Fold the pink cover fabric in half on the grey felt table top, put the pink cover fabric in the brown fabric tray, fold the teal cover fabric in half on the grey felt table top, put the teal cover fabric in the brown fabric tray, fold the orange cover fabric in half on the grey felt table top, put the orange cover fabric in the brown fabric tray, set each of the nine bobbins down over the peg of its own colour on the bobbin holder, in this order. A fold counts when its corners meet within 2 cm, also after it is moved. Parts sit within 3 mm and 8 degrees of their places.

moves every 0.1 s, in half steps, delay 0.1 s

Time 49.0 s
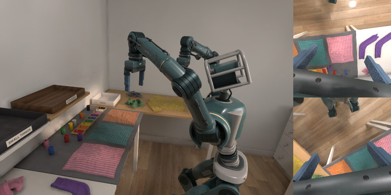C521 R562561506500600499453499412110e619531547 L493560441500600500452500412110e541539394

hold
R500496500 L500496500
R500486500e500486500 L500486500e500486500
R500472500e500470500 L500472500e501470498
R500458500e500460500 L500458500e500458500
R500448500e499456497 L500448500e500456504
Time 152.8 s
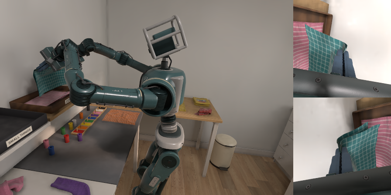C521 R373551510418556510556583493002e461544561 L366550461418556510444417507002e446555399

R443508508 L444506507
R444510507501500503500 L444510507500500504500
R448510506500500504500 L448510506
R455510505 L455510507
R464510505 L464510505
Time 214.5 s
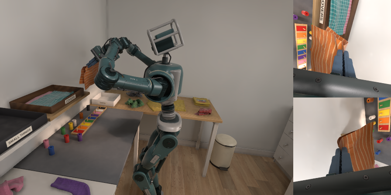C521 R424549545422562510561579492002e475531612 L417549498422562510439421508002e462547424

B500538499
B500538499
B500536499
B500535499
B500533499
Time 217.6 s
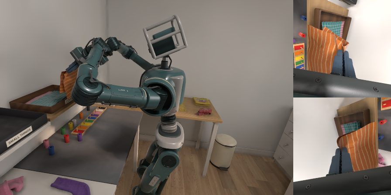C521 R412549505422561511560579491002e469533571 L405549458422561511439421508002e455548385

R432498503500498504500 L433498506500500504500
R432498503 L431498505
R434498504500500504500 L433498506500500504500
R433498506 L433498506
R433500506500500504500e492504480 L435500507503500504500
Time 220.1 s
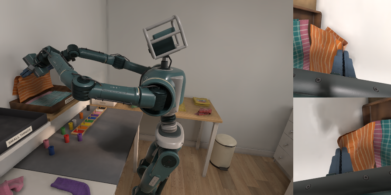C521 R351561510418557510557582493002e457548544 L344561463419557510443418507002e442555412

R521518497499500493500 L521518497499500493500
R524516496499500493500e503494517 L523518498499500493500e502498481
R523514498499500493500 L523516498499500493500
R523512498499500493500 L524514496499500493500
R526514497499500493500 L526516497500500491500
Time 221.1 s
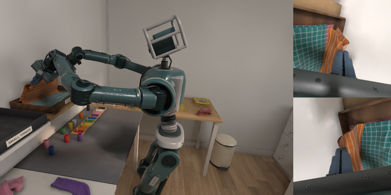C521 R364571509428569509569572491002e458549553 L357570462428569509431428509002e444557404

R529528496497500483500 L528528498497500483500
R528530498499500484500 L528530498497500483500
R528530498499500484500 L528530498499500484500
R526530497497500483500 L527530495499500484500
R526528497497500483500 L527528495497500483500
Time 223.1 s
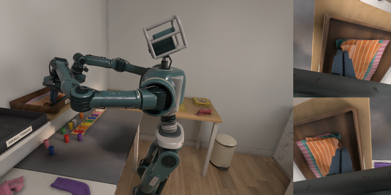C521 R388593506469595504594531488002e457555556 L381593459469595504406469512002e444563402

hold
R500500500500500500511 L500500500500500500511
R501498498 L500498500
R500496500500500500512 L500496500500500500515
R500492500 L500492500
R498490499500500500503 L498490499500500500503
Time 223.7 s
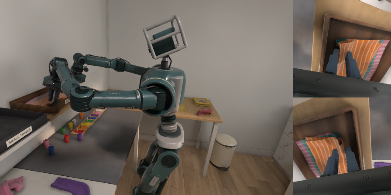C521 R388593506469595504594531488019e457555555 L381592459469595504406469512020e444563402

R496486500 L496486500501500503500
R495484502501500503500 L495484502
R492484503 L490482502500500504500
R488484503500500504497 L488482503500500504497
R481482502501500507500 L481482502501500507500e500484504
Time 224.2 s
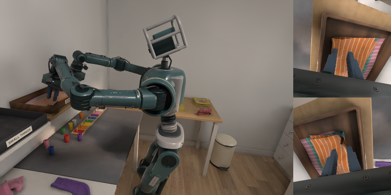C521 R387589506468595504594533488022e457553554 L380589459468595504406467512023e444561403

R477482502501500507497 L476484504501500507500
R472486502500500509500 L472486502501500507500
R471490504500500509500 L471490504502500510496
R473494505503500508500 L474492503502500510500
R478496500501500507500 L479496503501500507500
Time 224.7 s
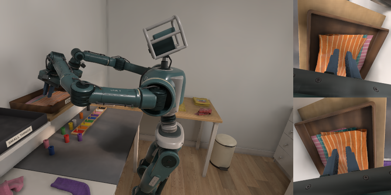C521 R381585507461592505591539488018e457552552 L373585460461592505409461511016e444558405

R487498500 L487498500
R496500500501500503497
R500500500502500501497
R502500501500500500500
L500500500
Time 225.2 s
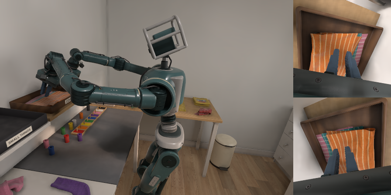C521 R377584507458591506590542489015e457552550 L371584460458591505410458511016e443558406

hold
hold
R491500500 L487502498501500503497
R482502500500500500496 L475504497499500506500
R479506499 L467506495501500507500
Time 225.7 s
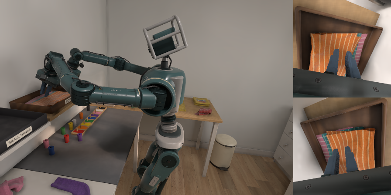C521 R377584507458591505590542489015e457552550 L370584460458590506410457511016e443558407

R476508500501500503496 L464508496501500507496
R476508500 L465510499501500507500
R476510500 L465510499500500509500
R476512500499500502500 L464512496500500509500
R477514498501500503493 L467514495501500507492
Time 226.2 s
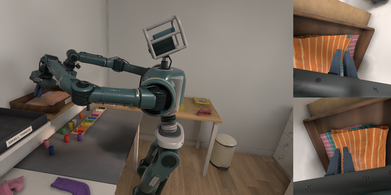C521 R371586507457590506589543489007e456553543 L360586459452587506413451511008e442560410

R478516500501500503500 L468516498501500507500
R479518499 L468516498501500507500
R479518499499500502500 L470516497501500507500
R481516498500500504500 L474516499501500507500
R483516499 L477516498
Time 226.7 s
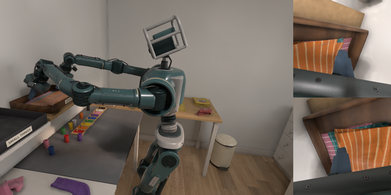C521 R364591507456589505589545489000e456555535 L351591458446584507417446510000e441562414

R485516499 L479516499500500504500
R487518498 L485516499
R492518498 L489518499
R496516500 L496514500
R497512501501500503500 L500510500
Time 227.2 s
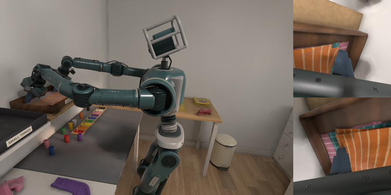C521 R361595507454589505588546489000e457557527 L346595458443582507418443510000e441565416

R500510500 L500508500
R501510503 L498508499
R500510500 L500508500
R500508500 L500506500
L500504500
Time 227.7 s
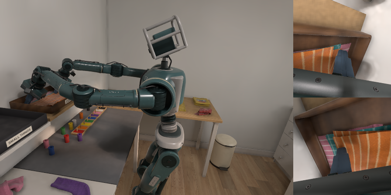C521 R361598507453588506587547489000e456559530 L346598458443582507418443510000e441566416

R500504500 L500504500
hold
hold
R500502500 L500506500
R501502503
R499502506
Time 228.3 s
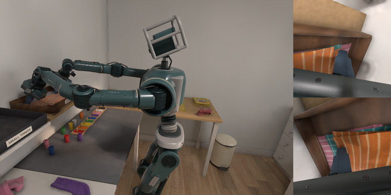C521 R361599507453588506587547489000e456559531 L346598458443582507419443510000e441566416

R500504509
R500502509
R500502509
R498502508
R498502508
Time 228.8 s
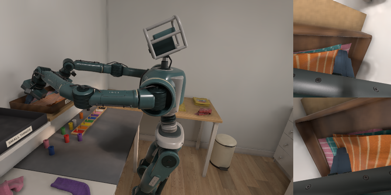C521 R361599509453588506587547489000e455560534 L346598458443582507419442510000e441566416

hold
hold
hold
R500500500 L498502499
R500498500 L498498499
R499492502 L497492501
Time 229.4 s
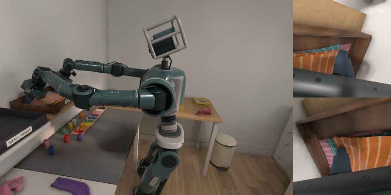C521 R361599509453588506587547489000e455560535 L346598458443582507419443510000e441566416

R500486500 L496486500
R501482498 L493482501
R501480498500500500510 L493482501501500498510
R503476499500500500506 L496478503500500496506
R505470498500500500509 L502472501500500496506
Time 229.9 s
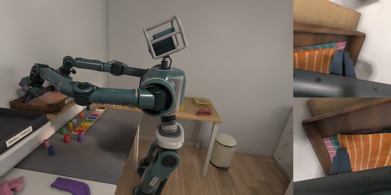C521 R361594510453588506588547489002e456558534 L345594458444583507418444510007e440564419

R512462499 L513466502498500495500
R518458500500500500507e501474525 L522462500499500493505
R524462500 L530462501499500493500
R527470499500500500504 L538468500498500495504e504480473
R525476499 L544476501498500495500
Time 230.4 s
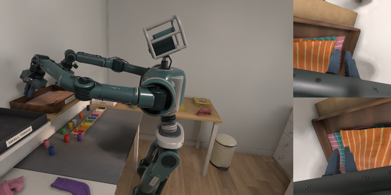C521 R366585509453588506587547489016e456552539 L350584458449586506415449511016e441559420

R525480499500500500503 L547482500501500494500
R525484499 L547484500501500494500
R524488500 L544486501500500496503
R518492500 L535492501
R511496501 L524496500499500497500
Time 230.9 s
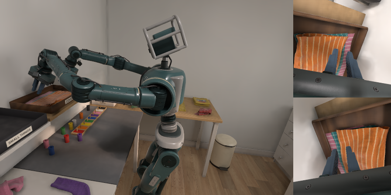C521 R372580509453588506587548489019e457550548 L362580458453588506413452511020e442557411

R505500498 L512500499
R502500501 L503500499
hold
R500500500
R503500499500500500503 L502500501500500500503
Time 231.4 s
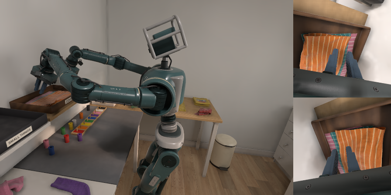C521 R374580509453588506587547489019e457550549 L365579458453588506412453511020e443557409

R512498499503496499500 L512498499497504501500
R523496502504490500506 L527496495495510502503
R542492504509484500500 L545494493492516503500
R558492508513478500504 L561494493489522504504
R566492509515472501500e517488561 L570494493486528502500e520496449
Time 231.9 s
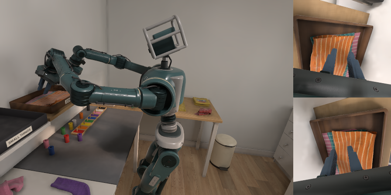C521 R380579509453588506588547499029e458550555 L372578457452588506415452521029e444557404

R567496512515470501504 L570494491485530504504
R566498514516470499500 L568496492483530503500
R561498516518470500504 L563500492483530503503
R558500518518470500500 L558502494483530503500
R554502521518470500500 L555504495483530503503
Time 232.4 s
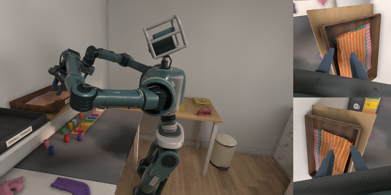C521 R398578513450587506583546531037e463548570 L390577455450587506427454550037e450557391

R553508523518472500500 L552508498483530503500
R551514524518472500505 L548514496483530503503
R547522527518470500500 L546522497483530503500
R546528529518470500503e528506544 L546528497484528506500
R544530528518472500500e529504542 L541532497484528506500
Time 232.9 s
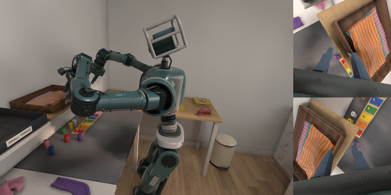C521 R412581520448585506570538560045e469548582 L404581455448585507446462575043e454558384

R542532529520472500500 L538532498482530505505
R535534528520472500500 L534534498482530505500
R532534531520472500504 L529536500482528505500
R527534531520472500500 L524536500482528505500
R523536531518472500500 L524536500481528502503
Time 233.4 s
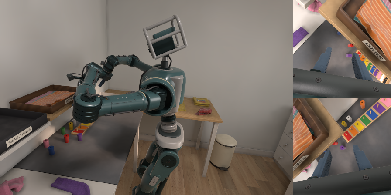C521 R422590528446584507551526582049e477551593 L413590454446584507471474592048e457561379

R521540530518472500500 L521540499481528502500e508508488
R519542529520472500503 L518544500482530505500e509506491
R518546528520472500500 L517544501482530505500
R516548527520472500500 L515546501482528505503
R515544525518476500500 L511544501484524506500
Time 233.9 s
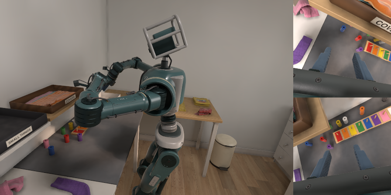C521 R428602536444582507527510596052e484556601 L418602454444583507499490600054e459564377

R510536520515480501500 L506538501487520505500
R507526512509486500500 L504524500490514502500
R504516506504492500500 L502514501
L500506500498502499500
L500502500
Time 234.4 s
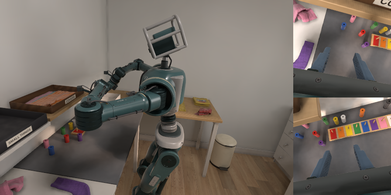C521 R430609539443582507512500599052e489560605 L420609455443582507512500599054e459567376

R500500500
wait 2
B500498500
B500494500
B501490500
B502486500
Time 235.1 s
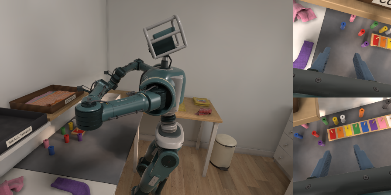C521 R430609541443582507513500599052e489560606 L420609456443582507512500599054e459567377

B502482499
B502478499
B502474499
B502471500
B502469500
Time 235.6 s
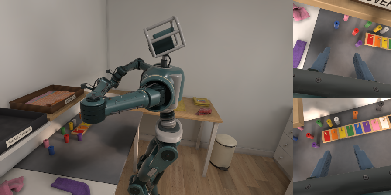C521 R431609553443582507513500599052e490560617 L420609468443582507513500599054e459567388

B503467499
B503465499
B503464499
B503463499
B503462499
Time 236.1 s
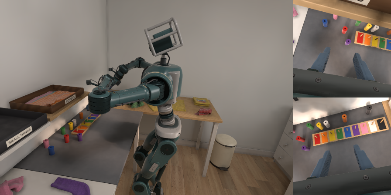C521 R432609572443582507513501599052e491560635 L421609487443582507513500599054e460567406

B503462499
B504462499
B504463499
B503464500
B502466500
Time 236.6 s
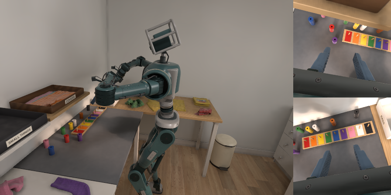C521 R433609593443582507514501599052e493560656 L422609508443582508513500599054e461567427

B502468499
B503471499
B503474499
B502477499
B501481500
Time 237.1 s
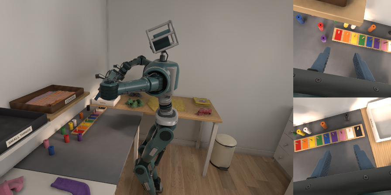C521 R434609609443582507514501599052e494560673 L422609525443582508513500599054e461567444

B501485500
B501488500
B501492500
hold
hold
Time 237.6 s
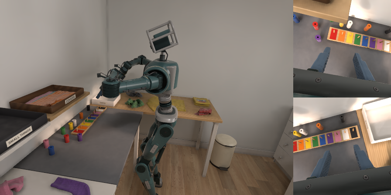C521 R435609616443582507514501599052e494560681 L423609532443582508513500599054e462567452

hold
hold
hold
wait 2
R500502500 L500502500
R500510500e500508500 L500508500e500508500
